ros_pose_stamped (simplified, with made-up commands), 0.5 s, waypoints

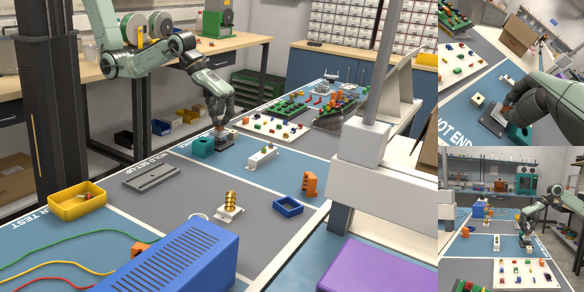R 666 -155 969, 6 0 -100, 98 -17 6, 4, tips 19 42 148, 32 65 150, 8 65 149, -13 51 67. Camera 1037 -1266 1412, -29 86 -41, 94 34 6
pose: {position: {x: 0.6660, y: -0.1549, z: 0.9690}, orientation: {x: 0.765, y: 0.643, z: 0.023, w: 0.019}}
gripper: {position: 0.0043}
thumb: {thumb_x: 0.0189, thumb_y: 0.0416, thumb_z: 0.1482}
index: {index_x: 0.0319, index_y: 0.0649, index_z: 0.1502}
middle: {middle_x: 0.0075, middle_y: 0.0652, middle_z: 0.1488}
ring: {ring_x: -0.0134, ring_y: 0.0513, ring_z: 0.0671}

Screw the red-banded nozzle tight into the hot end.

pose: {position: {x: 0.6669, y: -0.1542, z: 0.9692}, orientation: {x: 0.938, y: 0.347, z: 0.010, w: 0.026}}
gripper: {position: 0.0000}
thumb: {thumb_x: 0.0219, thumb_y: 0.0534, thumb_z: 0.1446}
index: {index_x: 0.0294, index_y: 0.0565, index_z: 0.1470}
middle: {middle_x: 0.0079, middle_y: 0.0612, middle_z: 0.1468}
ring: {ring_x: -0.0134, ring_y: 0.0509, ring_z: 0.0677}
